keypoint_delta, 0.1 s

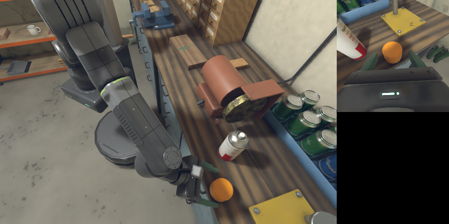R 138 526 80, 81 55 -18, -21 0 -98, 88. Camera 580, -1 82 57, 100 1 0

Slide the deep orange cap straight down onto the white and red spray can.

R523520496500500500499500500
